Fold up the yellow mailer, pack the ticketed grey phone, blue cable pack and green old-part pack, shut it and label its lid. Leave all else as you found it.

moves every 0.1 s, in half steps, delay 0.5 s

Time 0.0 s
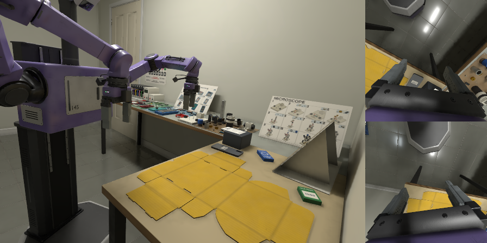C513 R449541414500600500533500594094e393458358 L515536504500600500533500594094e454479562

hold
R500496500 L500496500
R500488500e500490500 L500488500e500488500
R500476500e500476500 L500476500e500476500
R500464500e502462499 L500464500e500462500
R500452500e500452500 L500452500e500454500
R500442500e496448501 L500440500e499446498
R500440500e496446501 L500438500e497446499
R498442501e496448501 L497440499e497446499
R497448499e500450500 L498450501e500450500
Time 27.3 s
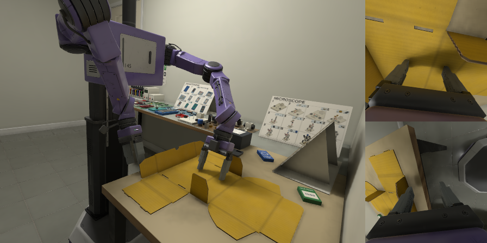C513 R467575411531591473433541562065e444459374 L536579409479595477574500433085e539487495

R500500500
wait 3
R518504485
R535506468501500502500
R557506451505500507500
R568502447511500513500
R582498461518500519500
R591500481521502522500
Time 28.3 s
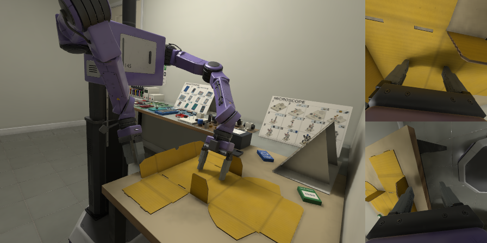C513 R467575412530591473433541562065e444459375 L536579409479595477574500433085e539487495

R589492521518500519500e557464556
R576488551513500512500 L496514501
R558494559
R545502547503498503460
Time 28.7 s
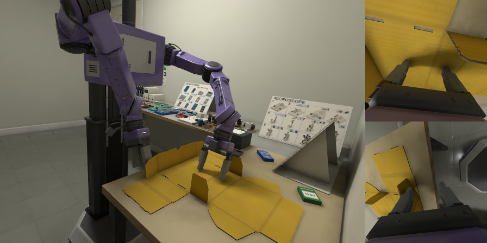C513 R476575404526593476431536563065e444454375 L536579409480595477574500433084e539487495

R524508525501498502460
R512504508503498501460
R500504500503500501475
hold
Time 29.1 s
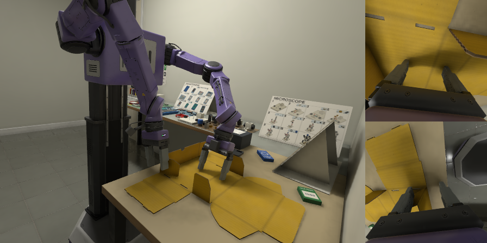C513 R488574406517597484429523566065e451448383 L536578409480595478574500432085e539487495

R497502499500500500500 L495514498
hold
hold
hold
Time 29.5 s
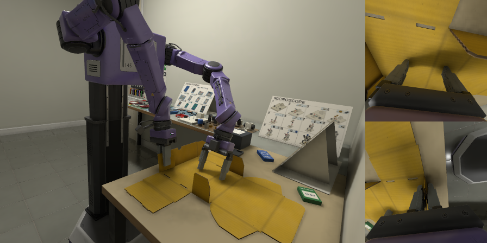C513 R494574412515598486428521566013e456449388 L536579409480595478574500432085e539487495

hold
L496510500
L497490503505500496500
L498466511509500490500e511466502
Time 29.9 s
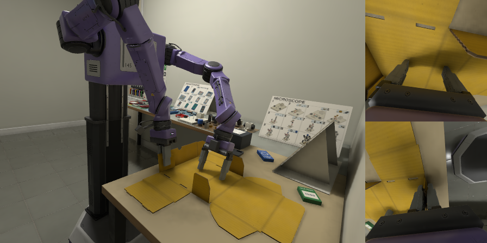C513 R494574412516598486428521566012e456449388 L536579409480595478574500432085e539487495

L497428527518500480500e518428504
R499502498 L496402546524498472500e522402507
L484404572527498464500
L475422594526500461480
L467442612521500460500
L464454622513500461500e502398527
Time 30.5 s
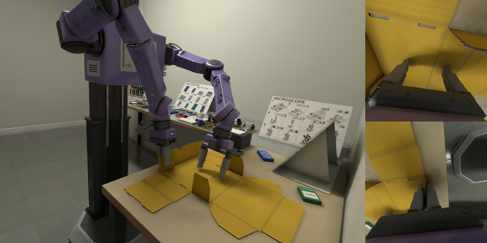C513 R494574412515598486428521566012e456449388 L536576410483597481574500432085e539485495

R500502500 L462470627504500464500e504416539
L462484629493502470500e508434550
L465498630485502476500e511452558
L466506628480502480500e517470564
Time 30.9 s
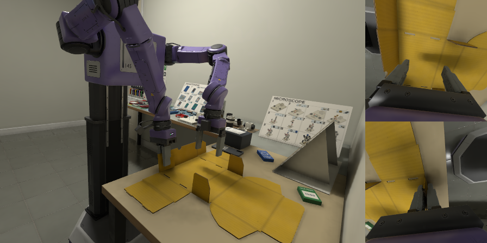C513 R494574412515598486428521566012e456449388 L532560423503600495573494432068e543466497

L469522618477502485500
L472542602477502489500
L479572570478502498500
L486596542480502503500
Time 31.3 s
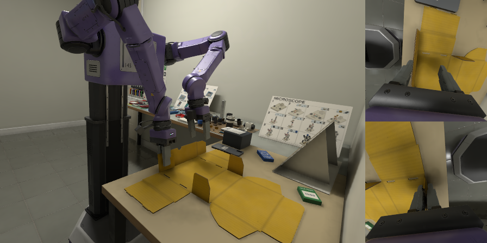C513 R494574412516598486428521566012e456449388 L526555444524597495570479432065e543450503

L494592519485502506500
L497570510489500504500
L499536503494500502500
L499516503
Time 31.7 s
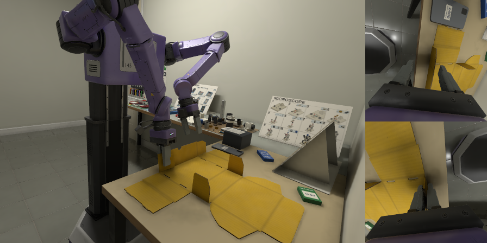C513 R494574412516598486428521566012e456449388 L521560464533593482567464435065e547449514

hold
hold
hold
L515502484e501500502
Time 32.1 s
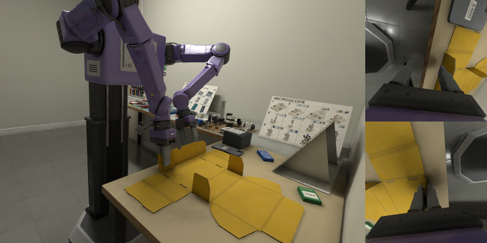C513 R494574412515598486428521566012e456449388 L519574468530591473568460438065e550462516

L532502467501500502500
L549504448507500506500
L554502438513500512500
L542498423518500519500
L521492413518500521500
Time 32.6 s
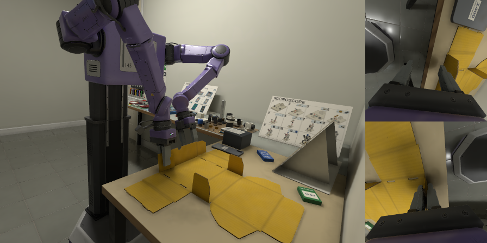C513 R494574412515598486428521566012e456449388 L519575468530591473567459438065e550464517

L483486414515500518500
L451484426511500513500e468488431
L446492445
L459502460
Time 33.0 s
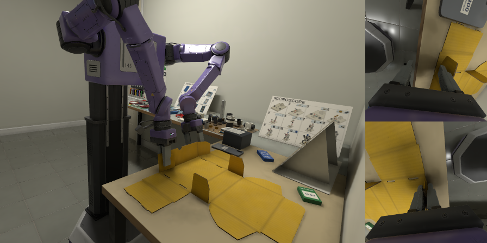C513 R494574412515598486429521567012e456449388 L526576461527593476569464437065e549461514

L479506478
hold
hold
L500500500501500502460
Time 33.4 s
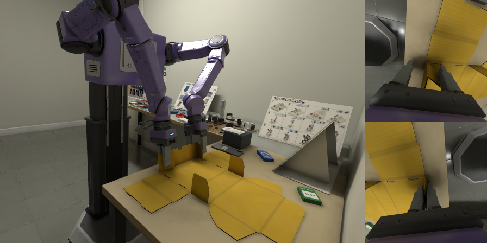C513 R494574412515598486429521567012e456449388 L524574446516598485572478434065e544456501

L500500500501500502460
L500500500500500500460
L501502502500500500467
hold
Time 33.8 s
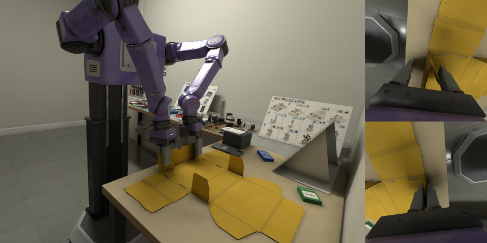C513 R494574412516598486428521567012e456449388 L520574442516598486572479434065e541457496

hold
hold
hold
R500502500500500500540
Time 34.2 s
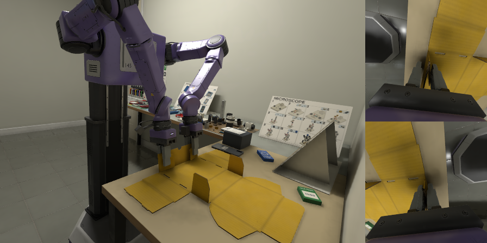C513 R494574412516598486428521566012e456449388 L520574442516598486572479434014e541457496

R500502500500500500540
R500502500500500500536
hold
hold
hold
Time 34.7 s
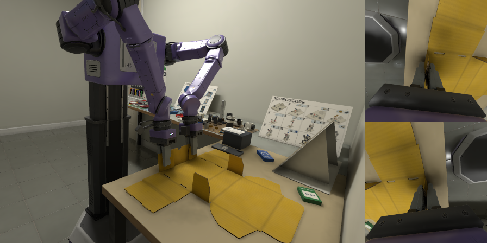C513 R494574412515598486428521566014e456449388 L520574442516598486573479435013e541457496

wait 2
R499498498
R491496493
R484492485
R476494469
R472494453
R463492441500502500500
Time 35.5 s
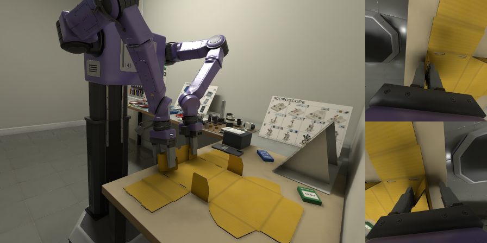C513 R494575412515598486428521566065e456449388 L520574442515598486573479435013e541457496

R459484441500506500500 L500502500500502500540
R469470452501516497500 L500502500500502500540
R484460469502526495500e453468477 L500502500500500500540
R498450482504536492500 L503500501500500500519
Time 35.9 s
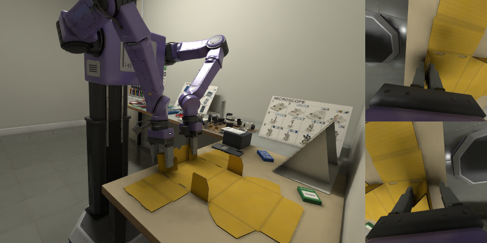C513 R491574410516598486428521566065e454448386 L520574442515598486573479434013e541457496

R507446489504540492500
R512448491505542492500 L508496510
R517454494505542492525 L516492520
R523462498505542490500 L535492532
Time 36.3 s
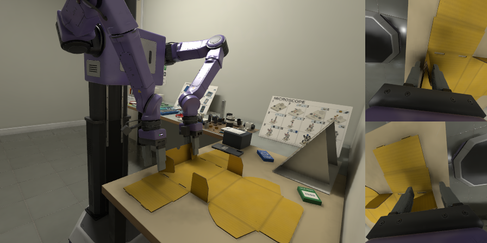C513 R485571400516598486431521569065e447444381 L520575442515598486572479434046e541457496

R529470502505540490500 L550492537e522488547
R537480508505540490500 L559488544500494500500e523486557
R542490510507540489500 L557478545501488502500e521478563
R547498512507540489500 L544460533499478503500
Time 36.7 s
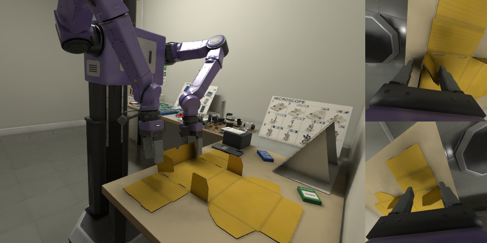C513 R486562397517597485449522583065e440438380 L521574442515598486572479434065e542457497

R550500514507540489500 L531446514496468506500
R550500515507540489500 L521438499496460506500
R550502515507540489500 L520438490495454508500
R550502515507540489500e532516516 L523448483496454508500
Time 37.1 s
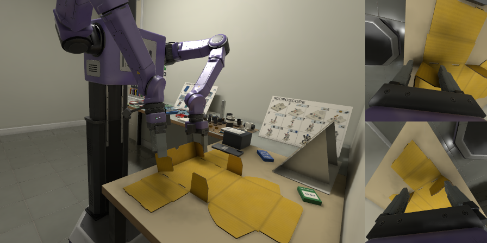C513 R490556397519597483472522594090e439434381 L528573448515598486573479435065e545455504

R552502513505540490500e532516516 L530458476495454508500
R550504514507540489500e530518517 L536474465496456508500e499498496
R550506514506540487500e534518522 L542484457496454508460e500508487
R549514516506540487500e534522524 L546494451496454508460e498516477
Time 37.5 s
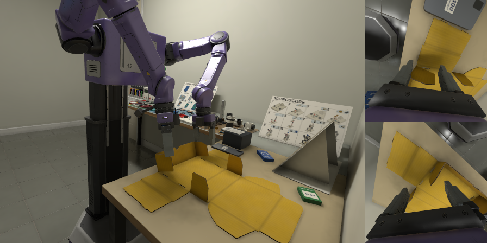C513 R499556400521596482498519598090e444436383 L535565452515598486583480448065e546448512

R549522518506540487500e539528524 L549496448496454506460e496516472
R546536519507540489500 L548498446496456506475e497522469
R542548521507540489500 L548498446496456506500
R536564523507538489500 L548500446494456507500
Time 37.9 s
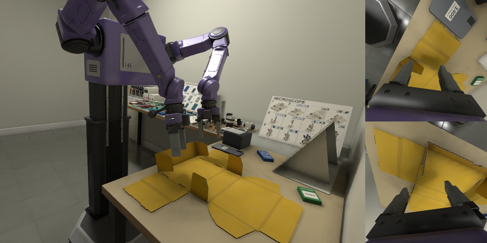C513 R508557402522596480523515596090e450439386 L539557449514598487595483474065e545444514

R532574522507534489500 L548498446494454507500
R524566519505526492500 L548500444494454507500
R516546513504518492500e520544514 L546498440496454506500
R508524505 L545500437496456506500
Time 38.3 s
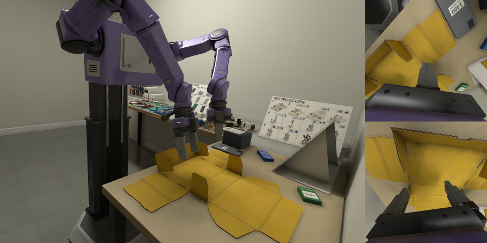C513 R516560405524595478547508588090e456444391 L548556440513599489599487501000e545447510

L546498434495456504500
R500502500 L545500432495456504500e479552450
L545504430495456504500
L541514432496456506500
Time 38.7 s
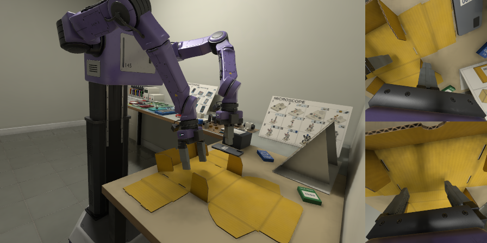C513 R522572409524594477565502576090e464454396 L556556430512599489595492529000e544451503

L537530437495460504500
L524560455497472503500
L511582472498484501500
L502582489
